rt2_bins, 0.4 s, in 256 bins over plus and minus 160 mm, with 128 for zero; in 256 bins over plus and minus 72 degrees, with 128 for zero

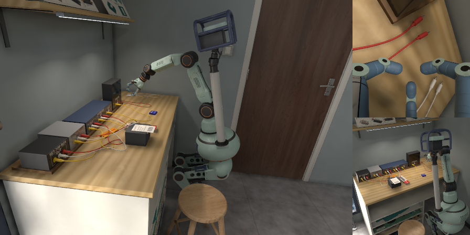R 607 -167 66, 58 1 -81, 41 -86 29, 33, tips 0 -24 133, 21 12 133, -21 12 132. Base. Camera 155 1435 569, 4 -92 -39, -99 -7 7

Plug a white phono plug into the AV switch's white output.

0 135 58 125 127 130 132 197 128 128 128 128 128 128 128 128 128 128 128 128
